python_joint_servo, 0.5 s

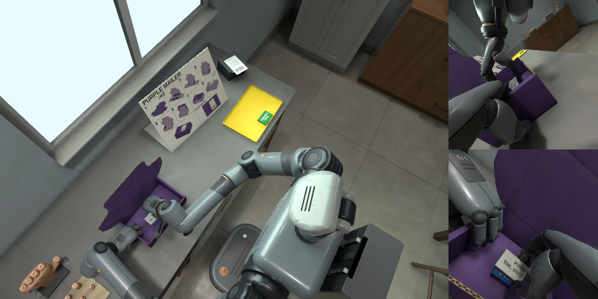R joints 43 7 -71 82 5 -82 82, 522 130 46, 0 -1 -100, 100 -1 0, 35, tips 18 20 123, 26 72 125, 6 72 125, -15 70 121. L joints 20 38 -14 77 92 -85 -85, 524 247 17, -1 -24 -97, 2 97 -24, 3, tips 17 -40 121, 25 -60 124, 6 -60 125, -14 -61 121. Torso joints 685. Camera 189 248 1232, 19 -40 -90, -83 -55 6
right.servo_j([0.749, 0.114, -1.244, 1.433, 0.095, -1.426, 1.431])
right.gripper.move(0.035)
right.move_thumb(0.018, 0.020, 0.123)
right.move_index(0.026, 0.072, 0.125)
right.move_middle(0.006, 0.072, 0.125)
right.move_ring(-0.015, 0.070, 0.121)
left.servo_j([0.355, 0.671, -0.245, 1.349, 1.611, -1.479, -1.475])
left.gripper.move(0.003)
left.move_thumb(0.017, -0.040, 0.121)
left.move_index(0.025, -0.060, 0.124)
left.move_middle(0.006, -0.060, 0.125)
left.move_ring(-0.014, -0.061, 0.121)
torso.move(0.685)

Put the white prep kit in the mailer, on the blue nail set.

right.servo_j([0.748, 0.111, -1.245, 1.413, 0.095, -1.409, 1.434])
right.gripper.move(0.020)
right.move_thumb(0.018, 0.030, 0.122)
right.move_index(0.026, 0.066, 0.124)
right.move_middle(0.006, 0.068, 0.124)
right.move_ring(-0.015, 0.068, 0.120)
left.servo_j([0.360, 0.660, -0.253, 1.315, 1.608, -1.476, -1.494])
left.gripper.move(0.000)
left.move_thumb(0.020, -0.057, 0.115)
left.move_index(0.024, -0.047, 0.121)
left.move_middle(0.006, -0.052, 0.121)
left.move_ring(-0.014, -0.057, 0.120)
